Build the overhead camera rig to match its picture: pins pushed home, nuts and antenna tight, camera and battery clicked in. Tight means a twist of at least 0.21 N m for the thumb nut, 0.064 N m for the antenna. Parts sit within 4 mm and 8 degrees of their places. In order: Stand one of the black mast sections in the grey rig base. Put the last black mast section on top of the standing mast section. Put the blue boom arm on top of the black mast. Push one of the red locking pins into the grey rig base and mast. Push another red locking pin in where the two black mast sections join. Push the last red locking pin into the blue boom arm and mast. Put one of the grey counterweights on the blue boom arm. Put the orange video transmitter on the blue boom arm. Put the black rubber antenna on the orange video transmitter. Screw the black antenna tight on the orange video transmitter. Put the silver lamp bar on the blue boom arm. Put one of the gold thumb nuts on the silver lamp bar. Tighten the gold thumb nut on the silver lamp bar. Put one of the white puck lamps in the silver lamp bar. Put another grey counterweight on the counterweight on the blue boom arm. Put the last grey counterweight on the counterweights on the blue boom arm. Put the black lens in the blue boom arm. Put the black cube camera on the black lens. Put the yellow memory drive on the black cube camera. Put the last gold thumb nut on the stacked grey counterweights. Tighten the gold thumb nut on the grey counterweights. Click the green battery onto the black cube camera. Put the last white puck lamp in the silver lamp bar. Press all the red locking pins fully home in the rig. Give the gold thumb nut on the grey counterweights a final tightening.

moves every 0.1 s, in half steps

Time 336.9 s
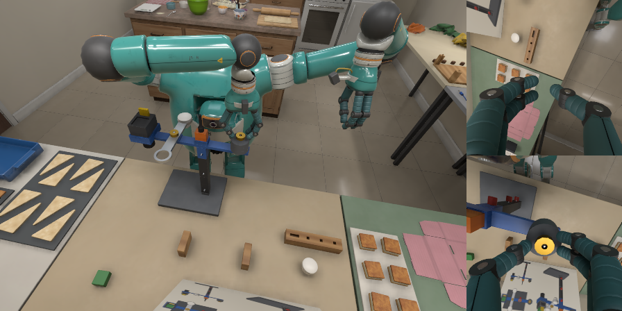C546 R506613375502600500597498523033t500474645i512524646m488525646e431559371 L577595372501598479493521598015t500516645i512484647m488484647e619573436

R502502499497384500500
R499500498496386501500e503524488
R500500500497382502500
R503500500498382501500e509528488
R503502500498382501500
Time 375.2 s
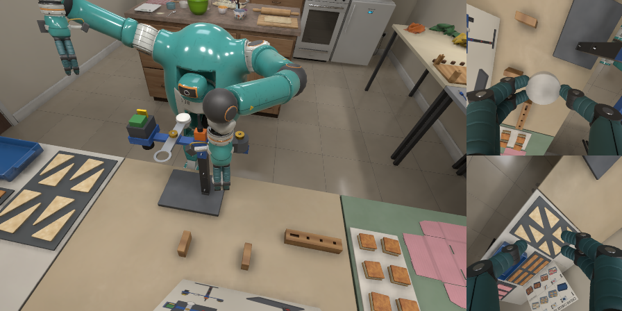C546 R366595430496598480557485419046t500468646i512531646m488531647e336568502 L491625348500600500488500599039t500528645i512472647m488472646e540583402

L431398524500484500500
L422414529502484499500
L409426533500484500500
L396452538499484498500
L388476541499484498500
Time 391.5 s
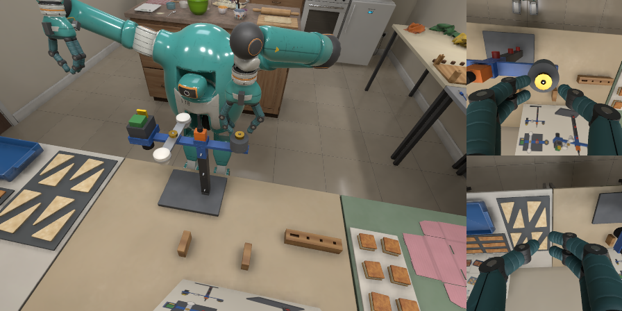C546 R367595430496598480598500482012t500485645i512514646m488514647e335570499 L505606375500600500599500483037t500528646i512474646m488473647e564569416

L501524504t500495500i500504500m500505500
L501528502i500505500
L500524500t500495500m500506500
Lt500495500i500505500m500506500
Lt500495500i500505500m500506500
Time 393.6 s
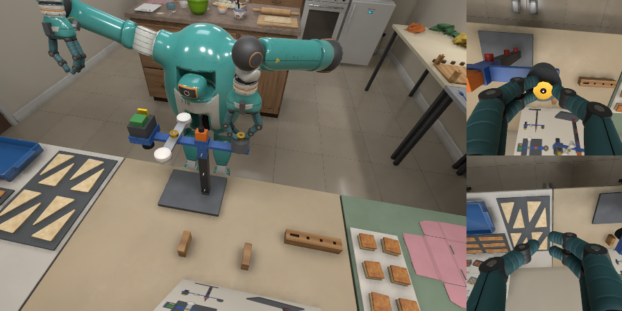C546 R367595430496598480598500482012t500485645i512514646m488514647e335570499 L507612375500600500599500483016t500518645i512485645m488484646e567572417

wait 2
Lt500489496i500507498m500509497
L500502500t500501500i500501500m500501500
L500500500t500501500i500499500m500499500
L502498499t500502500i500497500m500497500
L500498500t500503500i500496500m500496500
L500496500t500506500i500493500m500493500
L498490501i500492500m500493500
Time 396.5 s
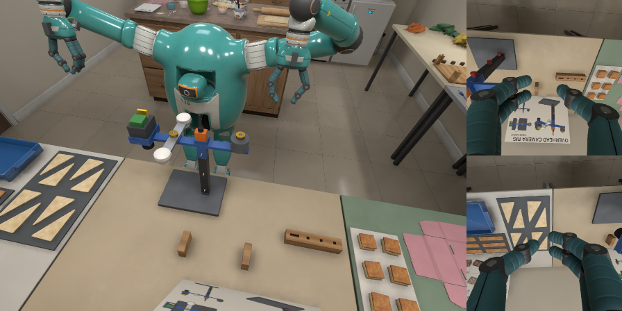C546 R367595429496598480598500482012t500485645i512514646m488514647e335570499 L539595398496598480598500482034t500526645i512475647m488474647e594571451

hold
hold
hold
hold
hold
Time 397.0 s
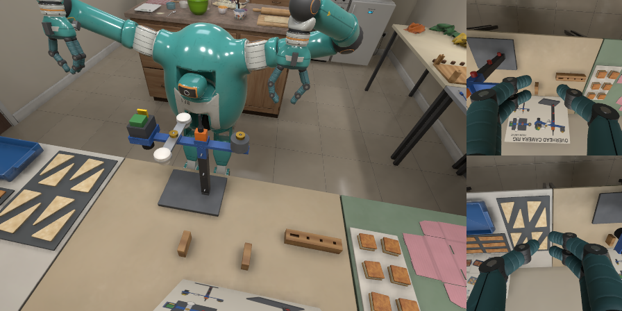C546 R367595430496598480598500482012t500485645i512514646m488514647e335570499 L539595398496598480598500482034t500526645i512475647m488474647e594571451

done
